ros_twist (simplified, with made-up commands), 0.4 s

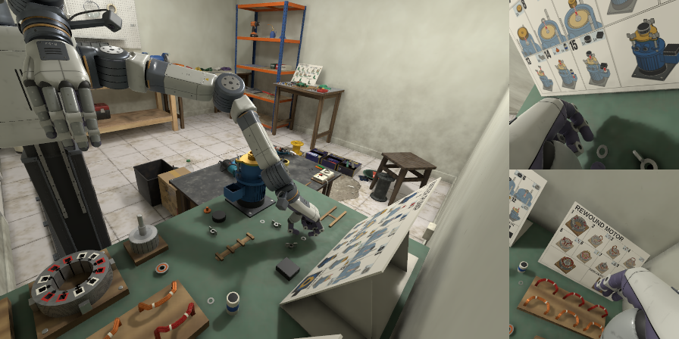R 440 115 387, 0 0 -100, 100 0 0, 96, tips 15 -12 123, 21 106 124, 4 106 125, -13 107 122, -28 104 102. L 583 592 8, 3 -2 -100, -67 -74 -1, 15, tips 17 -26 107, 17 -68 108, 6 -43 74, -10 -40 66, -22 -39 60. Base. Camera 920 115 537, -69 54 -48, 59 81 6

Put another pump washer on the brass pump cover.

right_twist: {linear: {x: 0.000, y: 0.000, z: 0.000}, angular: {x: 0.00, y: 0.00, z: 0.00}}
right_gripper: {position: 0.096}
right_thumb: {thumb_x: 0.000, thumb_y: 0.000, thumb_z: 0.000}
right_index: {index_x: 0.000, index_y: 0.000, index_z: 0.000}
right_middle: {middle_x: 0.000, middle_y: 0.000, middle_z: 0.000}
right_ring: {ring_x: 0.000, ring_y: 0.000, ring_z: 0.000}
right_little: {little_x: 0.000, little_y: 0.000, little_z: 0.000}
left_twist: {linear: {x: 0.012, y: -0.006, z: -0.013}, angular: {x: 0.00, y: 0.00, z: 0.00}}
left_gripper: {position: 0.015}
left_thumb: {thumb_x: 0.000, thumb_y: 0.000, thumb_z: 0.000}
left_index: {index_x: 0.000, index_y: 0.000, index_z: 0.000}
left_middle: {middle_x: 0.000, middle_y: 0.000, middle_z: 0.000}
left_ring: {ring_x: 0.000, ring_y: 0.000, ring_z: 0.000}
left_little: {little_x: 0.000, little_y: 0.000, little_z: 0.000}
cmd_vel: {linear: {x: 0.000, y: 0.000}, angular: {z: 0.000}}
